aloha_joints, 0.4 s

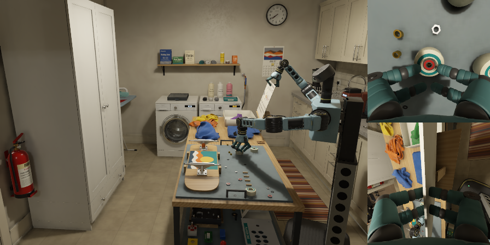R joints 118 67 -70 80 -85 111 -1, 483 -419 410, 42 13 -90, -86 -27 -44, 0, tips 19 -7 107, 19 5 108, -19 6 108, -19 -7 108. L joints 90 40 -101 85 -89 79 -83, 534 201 32, 0 0 -100, -61 -79 0, 23, tips 19 20 108, 19 -20 108, -19 -11 108, -19 11 108. Torso joints 688. Base. Camera 54 1954 738, 45 -85 -26, -88 -47 -1
[1.567, 0.702, -1.755, 1.477, -1.555, 1.379, -1.456, 0.21, 0.019, 0.020, 0.108, 0.019, -0.020, 0.108, -0.019, -0.011, 0.108, -0.019, 0.011, 0.108, 2.060, 1.167, -1.220, 1.388, -1.490, 1.937, -0.010, 0.00, 0.019, -0.007, 0.107, 0.019, 0.005, 0.108, -0.019, 0.006, 0.108, -0.019, -0.007, 0.108, 0.688, 0.000, 0.000, 0.000]

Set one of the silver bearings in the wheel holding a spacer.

[1.579, 0.708, -1.749, 1.488, -1.550, 1.394, -1.453, 0.17, 0.019, 0.017, 0.109, 0.019, -0.017, 0.109, -0.019, -0.017, 0.109, -0.019, 0.018, 0.109, 2.061, 1.168, -1.219, 1.389, -1.490, 1.937, -0.009, 0.00, 0.019, 0.002, 0.099, 0.019, -0.007, 0.099, -0.019, -0.008, 0.097, -0.019, 0.010, 0.089, 0.688, 0.000, 0.000, 0.000]
